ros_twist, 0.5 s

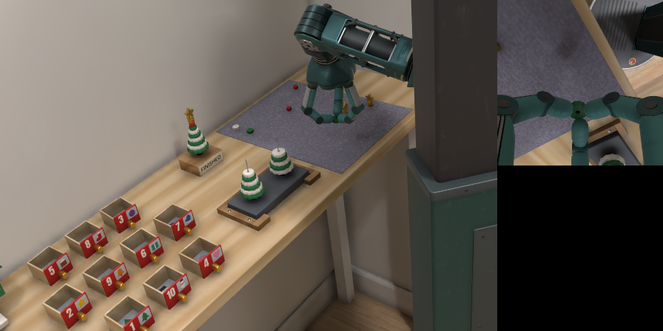R 277 146 920, 0 0 -100, -92 38 0, 15, tips 0 -18 136, 13 7 137, -13 7 137. Base. Camera -827 353 1592, 83 -1 -55, -13 -98 -17

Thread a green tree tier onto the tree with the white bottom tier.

twist: {linear: {x: -0.055, y: 0.095, z: 0.064}, angular: {x: 0.00, y: 0.00, z: 0.69}}
gripper: {position: 0.000}
thumb: {thumb_x: 0.000, thumb_y: 0.000, thumb_z: 0.000}
index: {index_x: 0.000, index_y: 0.000, index_z: 0.000}
middle: {middle_x: 0.000, middle_y: 0.000, middle_z: 0.000}
cmd_vel: {linear: {x: 0.000, y: 0.000}, angular: {z: 0.000}}
